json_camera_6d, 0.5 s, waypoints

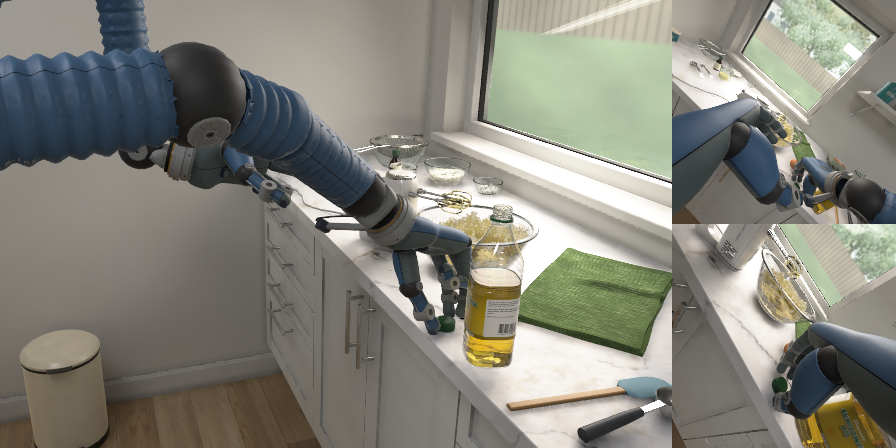R 200 166 1191, 27 95 17, 71 -32 63, 43, tips 25 40 198, 42 110 200, 11 109 199, -18 65 97. L -66 -68 1216, 80 49 -34, -51 27 -81, 115, tips 26 -4 198, 41 -145 200, 11 -145 199, -18 -65 106. Camera 580, 2 -94 -33
{"right": {"position": [0.200, 0.166, 1.191], "rotation": [-0.647, 0.050, 0.761, 0.712, -0.318, 0.627], "gripper": 0.043, "thumb": [0.025, 0.040, 0.198], "index": [0.042, 0.110, 0.200], "middle": [0.011, 0.109, 0.199], "ring": [-0.018, 0.065, 0.097]}, "left": {"position": [-0.066, -0.068, 1.216], "rotation": [0.311, -0.825, -0.473, -0.511, 0.274, -0.815], "gripper": 0.115, "thumb": [0.026, -0.004, 0.198], "index": [0.041, -0.145, 0.200], "middle": [0.011, -0.145, 0.199], "ring": [-0.018, -0.065, 0.106]}}

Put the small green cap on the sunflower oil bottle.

{"right": {"position": [0.200, 0.165, 1.191], "rotation": [-0.641, 0.008, 0.768, 0.730, -0.303, 0.612], "gripper": 0.057, "thumb": [0.027, 0.031, 0.198], "index": [0.042, 0.113, 0.200], "middle": [0.011, 0.114, 0.199], "ring": [-0.018, 0.064, 0.107]}, "left": {"position": [-0.066, -0.068, 1.216], "rotation": [0.311, -0.824, -0.473, -0.511, 0.274, -0.815], "gripper": 0.115, "thumb": [0.027, -0.004, 0.198], "index": [0.042, -0.145, 0.200], "middle": [0.011, -0.145, 0.200], "ring": [-0.018, -0.065, 0.107]}}
